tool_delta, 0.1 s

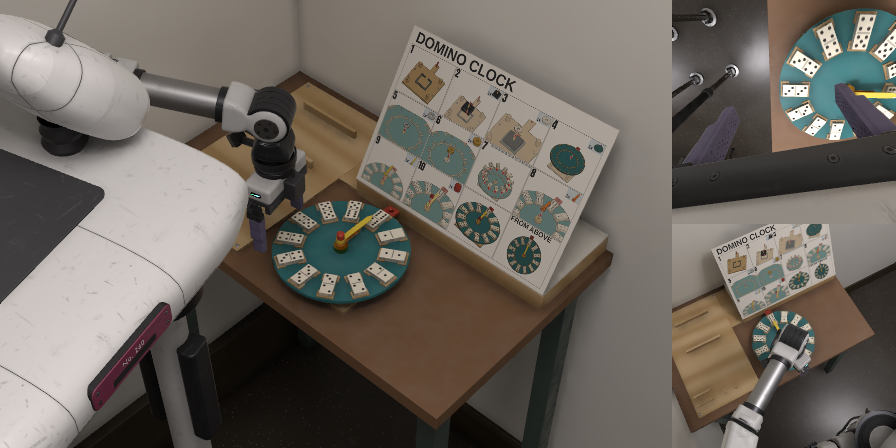R -112 1269 1284, 0 100 0, 49 0 87, 102. Base. Camera 1422, -1 70 71, 100 2 0

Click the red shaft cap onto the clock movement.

R500501500500500500507 B500500500
